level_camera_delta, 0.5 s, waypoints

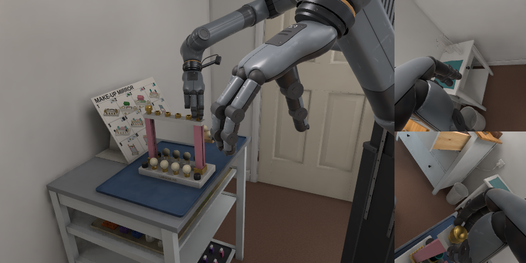R -9 311 914, -1 100 1, -4 1 -100, 31, tips 16 23 123, 26 71 124, 6 71 124, -13 40 67. L 80 147 354, 0 100 0, 96 0 28, 96, tips 17 13 122, 29 -106 123, 6 -107 125, -18 -107 121. Camera 1346, -2 38 92, 100 4 0

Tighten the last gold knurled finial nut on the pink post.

R499499499499485499501t500500500i500499500m500500500r500500500 L499500500500500500500
